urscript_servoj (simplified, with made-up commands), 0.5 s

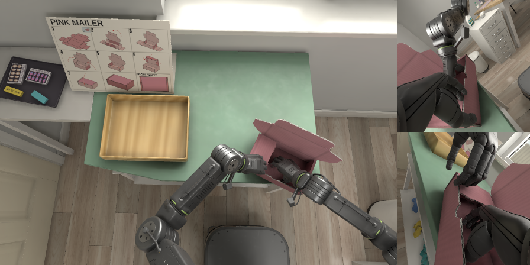R joints 20 28 -55 106 17 -59 26, 435 -38 795, 1 1 -100, 84 55 2, 52, tips 11 8 104, 18 73 105, 4 73 106, -11 74 102, -23 74 92. L joints 29 35 -47 100 74 -68 -51, 431 73 856, 2 -6 -100, 1 100 -6, 36, tips 12 -14 105, 18 -65 106, 4 -60 104, -10 -67 103, -23 -67 92. Torso joints 775. Base. Camera 282 252 1829, 28 1 -96, 2 -100 0
right: servoj([0.3453, 0.4932, -0.9546, 1.8448, 0.2974, -1.0244, 0.4517])
right: rq_move(90)
right: set_thumb([0.011, 0.008, 0.104])
right: set_index([0.018, 0.073, 0.105])
right: set_middle([0.004, 0.073, 0.106])
right: set_ring([-0.011, 0.074, 0.102])
right: set_little([-0.023, 0.074, 0.092])
left: servoj([0.5146, 0.6087, -0.8144, 1.7533, 1.2979, -1.1873, -0.8983])
left: rq_move(140)
left: set_thumb([0.012, -0.014, 0.105])
left: set_index([0.018, -0.065, 0.106])
left: set_middle([0.004, -0.060, 0.104])
left: set_ring([-0.010, -0.067, 0.103])
left: set_little([-0.023, -0.067, 0.092])
set_torso([0.775])
set_base([0.000, 0.000, 0.0000])

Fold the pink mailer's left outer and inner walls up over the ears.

right: servoj([0.3442, 0.4945, -0.9540, 1.8381, 0.2993, -1.0170, 0.4497])
right: rq_move(78)
right: set_thumb([0.014, 0.004, 0.104])
right: set_little([-0.023, 0.075, 0.091])
left: servoj([0.7070, 0.5348, -0.9455, 1.3281, 1.7603, -1.3885, -1.5161])
left: rq_move(64)
left: set_thumb([0.012, -0.007, 0.105])
left: set_index([0.018, -0.072, 0.105])
left: set_middle([0.001, -0.088, 0.108])
left: set_ring([-0.010, -0.073, 0.103])
left: set_little([-0.023, -0.074, 0.092])
set_base([0.000, 0.000, -0.0001])
